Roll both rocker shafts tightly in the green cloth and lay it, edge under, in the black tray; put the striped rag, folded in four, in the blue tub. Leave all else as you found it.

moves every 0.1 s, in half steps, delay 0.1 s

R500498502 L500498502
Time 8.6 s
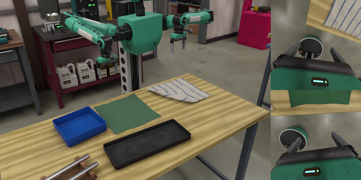C529 R445659580500600501423501437110e378583642 L563645644499600501422500437110e627600711

hold
R500498500500498498500
R498498498498496498500
R497500493499494496500e493522495 L501498504
R496502489499490494500
R496502485500486490500e487540492
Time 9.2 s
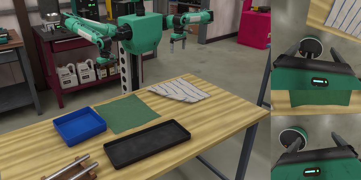C529 R444660578503600501425503434110e377586642 L563645644499600501422500437110e627600711

R499504482500484490500e486550490
R500506478500482488500e488556486
R502510474498478488500e493556483
R507510473496474485500e493560483
R511512469496472485500e498566477
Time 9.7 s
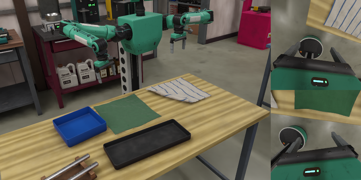C529 R444662572514599502439510421110e373600639 L563645644499600501422500437110e627600711

R518512466496468485500e505570470
R526514466495464483500e512572465
R536512465493460483500e516570464
R545510463490458484500e528566456
R553506462488454484500e536562451
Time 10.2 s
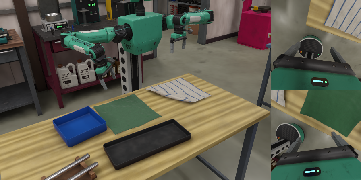C529 R452666562529596505471513405110e377617630 L563645644500600501422500437110e627600711

R561502459486452484500e543558448
R569494461484450485500e554546444 Le498500498
R577488462484450487500e562536441
R590478460482446489500e573524437
R596478461481446491500e586516433
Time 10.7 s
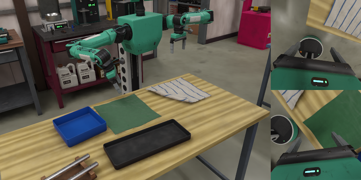C529 R470666550539592509518502402110e392628615 L563645644500600501422500437110e627600711

R598480461480450497500e591510438
R602486462482454501500e601502440
R597492465485462508500e607490443
R590500468488470512500e607486451
R583504473491478517500e606480459
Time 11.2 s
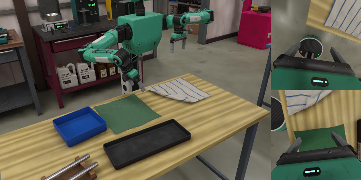C529 R497663540533594512558489419110e418628600 L563645644500600501422500437110e627600711

R577504478491482519500e603478466
R568500481491486519500e597482475
R561498484491488519500e590480482
R553496488491490519500e585478488
R546490491491490517500e579480491
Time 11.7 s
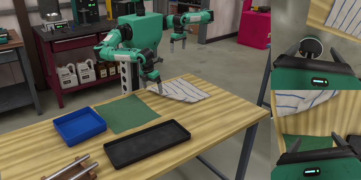C529 R516664534515599508571495430110e443621594 L563645644500600501422500437110e627600711

R542484493490492514500e570480493
R534484493492494513500e559482500
R527486496492496511500
R520488499494496509500
R514490500495496505500
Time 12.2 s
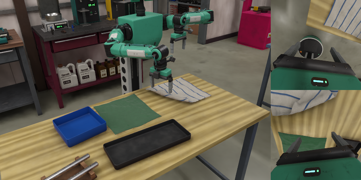C529 R525661531502600502576499435110e456617594 L563645644500600501422500437110e627600711

R510492502497498504500
hold
hold
hold
hold
hold
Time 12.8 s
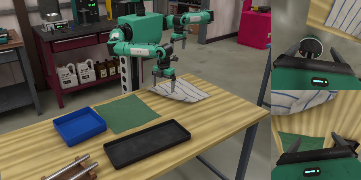C529 R527660531500600500577500436110e458616594 L563645644500600501422500437110e627600711

R499496506
R499494506
hold
hold
hold
R501498504500500500489 L508502513500508500497
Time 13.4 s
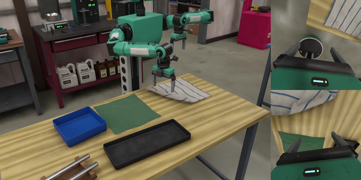C529 R527659531500600500577500436110e458616594 L563645644499600501422500437110e627600711

R501498504500500500467 L516504525500516500490
L526508539498526500500
R499496504498500500476 L531510546498532500494
L532510550500534500500
R500496502500500498490 L534510550502534500493
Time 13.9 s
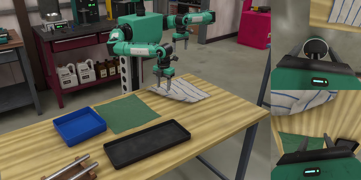C529 R527659531500600500577500436056e457616594 L569648653500600500409500458094e634604720

L534512550500536500500
L535512548500536500494
L534512550500534500500
L534510550500534498493e526512551
L534510550500534498500e524510553
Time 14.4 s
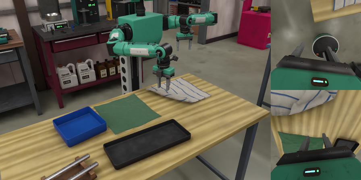C529 R527659531501600500577500436046e457616594 L579651666500600500401500490074e642609733

L534510550500534500494
L534512550500536500500
L535512548500536500493
L534512550502534500500
L534512550502534498493
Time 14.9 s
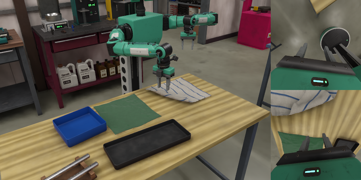C529 R527659531501600500577500436046e458616594 L588655679499600500403499523061e648613750

L533512548500534498500
L533510548500536500494
L534510550500536500500
L534512550500534500493
L532512550500534500500e503506567
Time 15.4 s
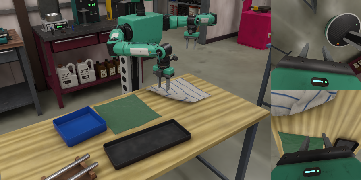C529 R527659531501600500577500436046e458616594 L598658692500600500416500554041e651618768

L533510548500536498494e501508565
L533510548500536498500e499510567
L531512546500532500497
R500498502 L526508539500526500500
L517506529500518498500
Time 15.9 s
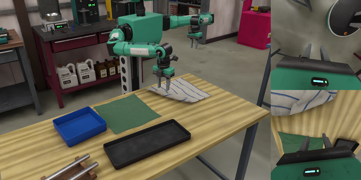C529 R527659531501600500577500436046e458616594 L606661704500600499436500577032e650620786

L508502515500510498500
hold
L500498500
hold
hold
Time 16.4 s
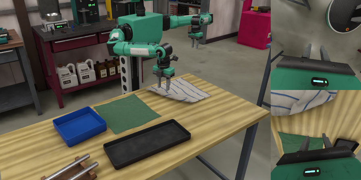C529 R527659531501600500577500436046e458616594 L607662706500600499439501579032e650620788

hold
L498498502
L497498504
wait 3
B501498500
B502494499
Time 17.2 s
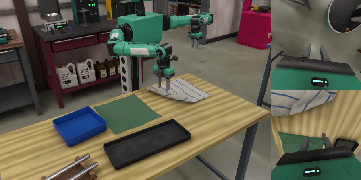C529 R527659531501600500577500436046e458616593 L607662706500600499439501579032e650620788

L498498500 B504487498
B507480498
B510473497
R496502499500500500500 B512467496
B514461495
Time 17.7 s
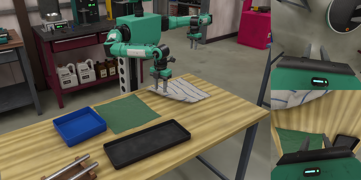C529 R520659522500600500576500435046e449616583 L602662696500600499440501580032e644620775

B516456495
B517450494
B518446493
R496498499 B520442492
B522438492
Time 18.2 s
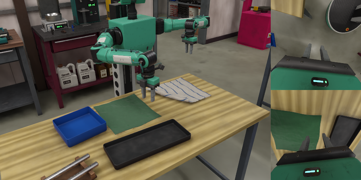C529 R500659498500600500575500434046e430616559 L586662670500600499442501581032e629620747

B523435492
B523434492
B523433492
B523433492
B524432491
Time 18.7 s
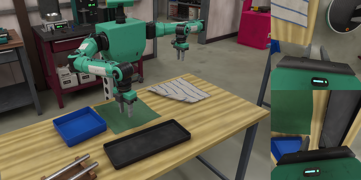C529 R472659465500600500573500431046e404616529 L563662635500600499444501583032e609620710

B524433491
B523434492
B522437492
B521441493
B519444493
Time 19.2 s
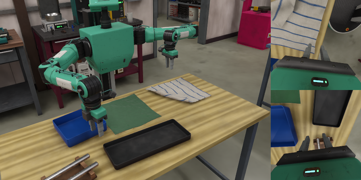C529 R443659434500600500570500429046e378616500 L539662600500600500447501585032e588620675

B518448494
B517453494
B515459495
B512464495
B510470496
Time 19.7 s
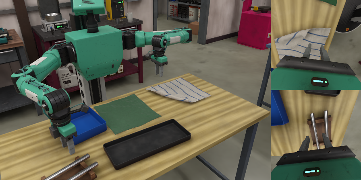C529 R422660411500600500569500428046e359616480 L521662576500600500449501586032e572620651

B508477497
B506483498
R503496505 B504490499
hold
hold
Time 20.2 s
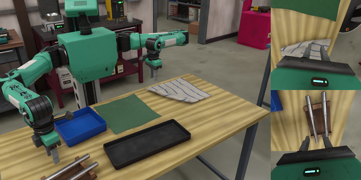C529 R413659403501600500568500427046e352616474 L514662567500600500449501586032e567620643

hold
hold
L498498500
hold
hold
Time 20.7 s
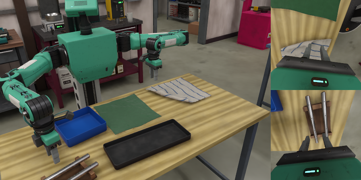C529 R414659404500600500568500427046e353616474 L515662567500600499449501586032e568620643

R504516511500500500497
R509538518
R512560524500498500497
R512570526500498500495
R509568522
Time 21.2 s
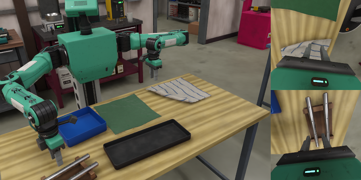C529 R416669407500600500569500427038e350623474 L515662567500600499449501586032e568620643

R506558513
R503548507
R500540502e508514499
R498522502
R498504502
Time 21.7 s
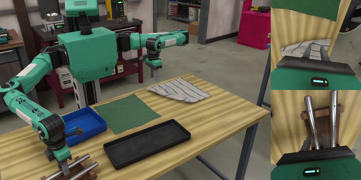C529 R417684410500600500569500428038e349628475 L515661567500600499449501586032e568620643

R500498502
R500498502500500500462
hold
hold
hold
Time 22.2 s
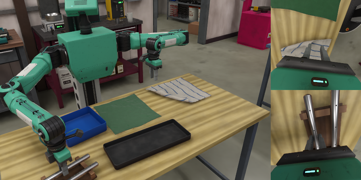C529 R417684410500600500569500428019e349628475 L515662567500600499449501586032e568620643

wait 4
R498496500
hold
hold
hold
R500474502
R499452504
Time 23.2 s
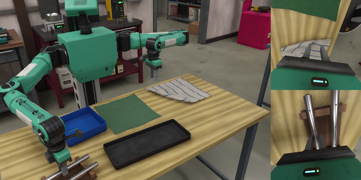C529 R417684409500600500569500428019e349627475 L515662567500600499449501586032e568620643

R504430515
R509426530
R523446557500504500500e488478500
R535474581500506500500
R539492594500506500500
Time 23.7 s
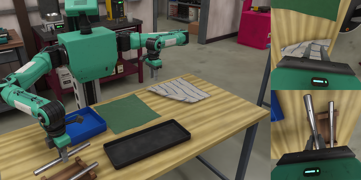C529 R421669418500600500567500426019e345622475 L515662567500600499449501586032e567620643

R541496596500506500500
R541498596500506500500
R541498596502504500500e504500499
R541500596502504498500e511500498
R543498596500506498500e519504497
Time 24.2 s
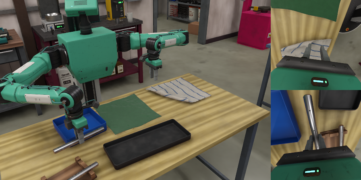C529 R431669443500600500564500423019e344623475 L515662567500600499449501586032e568620643

R543498596500506500500e523502496
R543498598502506500500e531500495
R541500596502506500500
R541498594500506500500
R541498596500506498500
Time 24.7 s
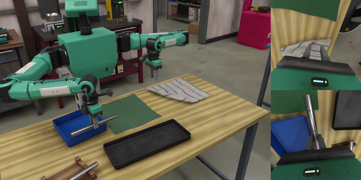C529 R443670469500600500559500419019e351623474 L515662567500600499449501586032e567620643

R541498596500504498500
R539498594502504500500
R539498596502506500500e559496498
R541500596500506500500
R541498594500506500500
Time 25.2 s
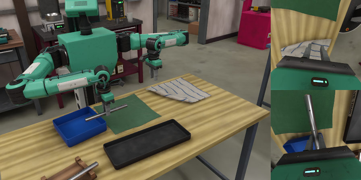C529 R454670495500600500554500416019e365624474 L515662567500600499449501586032e567621643

R540496592
R536498589500504498500
R528498574500504498500
R520498552500504500500
R508496526
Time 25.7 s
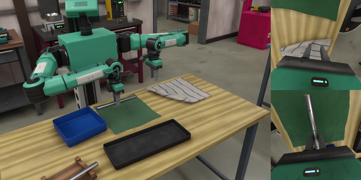C529 R464671517500600499551499414019e381624476 L515662567500600499449501586032e568621643

R501496508
hold
hold
hold
hold
R496496499
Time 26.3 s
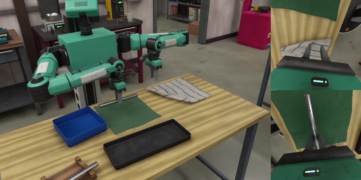C529 R465671519500600499550500413019e382624476 L515662567500600499449501586032e567621643

R496496497
hold
hold
hold
R507514507
R516532513
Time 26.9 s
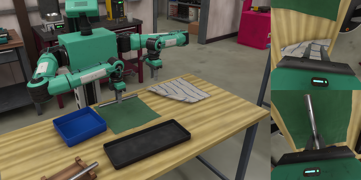C529 R465671519500600499550499413019e383625476 L515662567500600499449501586032e567621643

R525546518500498500500e527522507
R527552519e531524509
R522548516
R513540510
R504532503500500498500
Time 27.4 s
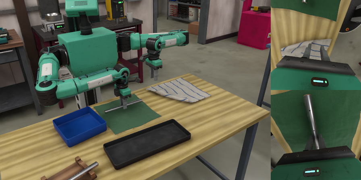C529 R471685523499600499551500414019e390631478 L515662567500600499449501586032e568620643

R498526502
R498512500
R498504502500500500510
R498502502500500500509
hold
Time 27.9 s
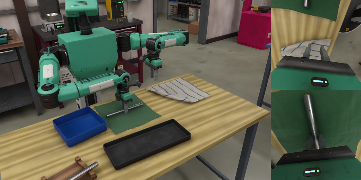C529 R472689523500600500551500414029e390634478 L515662567500600499449501586032e567620643

R498500502
hold
R498502502
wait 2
R498478502
R496454497
R489438480500498500500
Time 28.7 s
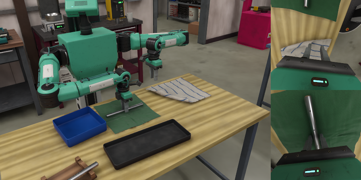C529 R472685523500600500551500414028e390631478 L515662567500600499449501586032e567620643

R479438458500498500503
R469456432500496500500
R462474413e432484485
R457484406500496500500e427486486
R457486404500496500500e435490491 Le500504498
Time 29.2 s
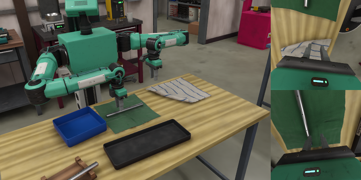C529 R464674504500600500554500416031e375625475 L515662567500600499449501586032e568621643

R459484404500494500500e438492494
R459482404498494500504
R457488406498496500500
R459486404498496500500
R459486404500496500500
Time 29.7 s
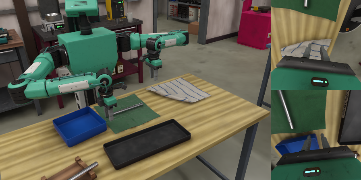C529 R453671477500600500558500418035e360624474 L515662567500600499449501586032e568621643

R459484404500496500503
R459484404498496500500
R459484406498496500500e480490501
R459486406498496500500e486486502
R459486404498494500503
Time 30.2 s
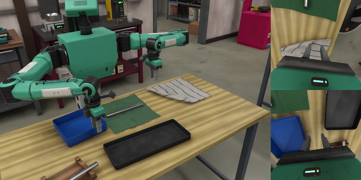C529 R443667451500600500561500421038e352621474 L515662567500600499449501586032e567620643

R459486406
R459484406500496500500
R459484406500494500500
R459484404498494500503
R459484404
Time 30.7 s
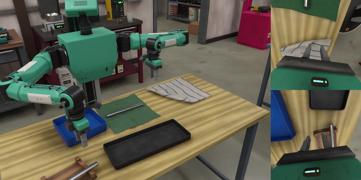C529 R432664424500600501565500424044e353620474 L515662567500600499449501586032e568620643

R461486406498496502500e536482500
R462486409498496502500
R464486411498496500500
R469488428498496500500
R478490448498498500503
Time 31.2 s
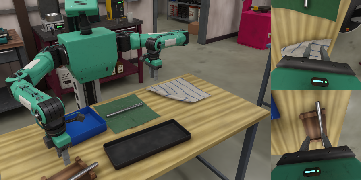C529 R422660400500600501568500426044e365616474 L515662567500600499449501586032e567620643

R490494474
hold
R500498502
hold
hold
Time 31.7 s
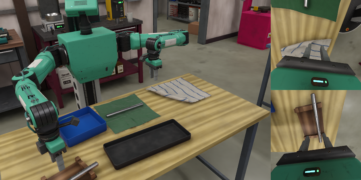C529 R420660396500600500568500427047e369615474 L515662567500600499449501586032e568620643

hold
hold
R499498504
R501498506
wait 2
R497498504
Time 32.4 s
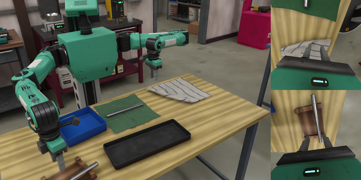C529 R421660396500600500568500427047e369615474 L515662567500600499449501586032e568620643

hold
R499500504500500500497
R507516505
R517534507500498500497
R527556507
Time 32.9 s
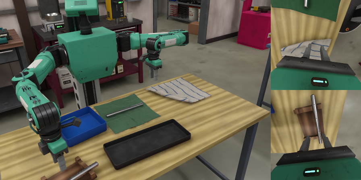C529 R423664397500600500568500427041e369617474 L515662567500600499449501586032e568620643

R531566507
R523566508
R511556506498500500496
R501548504
R498538502500500500500
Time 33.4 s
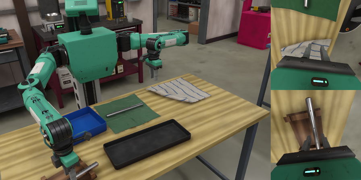C529 R428680398500600500569500427037e372626474 L515662567500600499449501586032e568620643

R498522502
hold
hold
R498496502500500500463
hold
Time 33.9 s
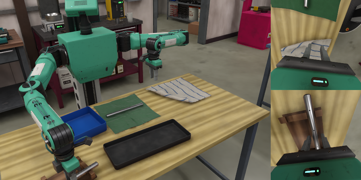C529 R428684398500600500569500427033e373627474 L515662567500600499449501586032e568620643

hold
R499498504
hold
hold
R497474504e508484499
R499448506e502468500
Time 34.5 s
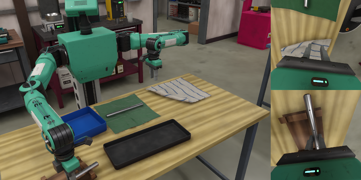C529 R428682398500600500569500427019e373626474 L515662567500600499449501586032e567620643

R503426519
R508424536
R518446566500502500500
R525476591500506500500
R529492604500506498500
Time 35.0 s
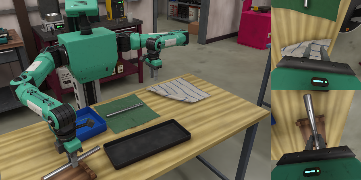C529 R432669411499600499567500426019e362621474 L515662567500600499449501586032e567620643

R531496606502504498500
R531496606502504500500e475502502
R531498606502506500500
R529498604
R531498605500504498500
